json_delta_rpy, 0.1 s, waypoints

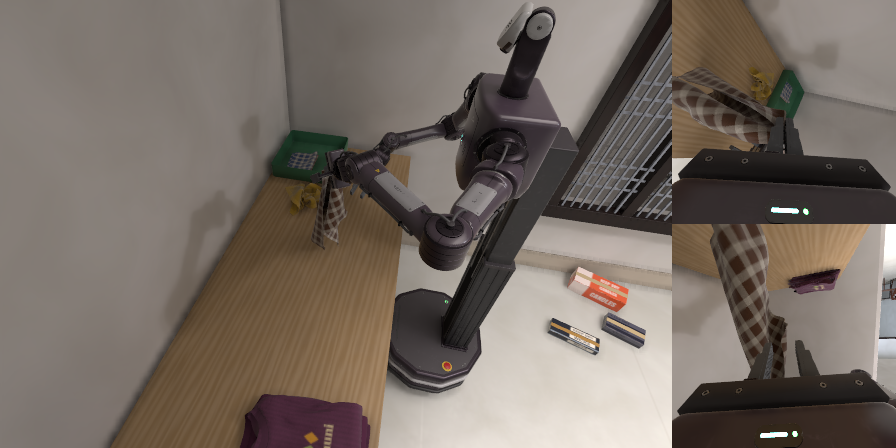R 455 -14 304, 27 94 -21, -96 28 0, 32. L 544 101 477, 47 -67 -58, 34 -47 82, 2. Base. Camera 332 998 1145, 14 -70 -70, -98 -22 2

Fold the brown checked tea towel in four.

{"right": {"position": {"x": 5.8, "y": 16.9, "z": -2.7}, "rotation": {"roll": -0.1, "pitch": -0.1, "yaw": -0.8}, "grip": 0.26}, "left": {"position": {"x": 0.1, "y": 0.1, "z": 0.0}, "grip": 0.00}, "base": {"forward": -0.1, "left": 0.2, "turn_left": 0.0}}
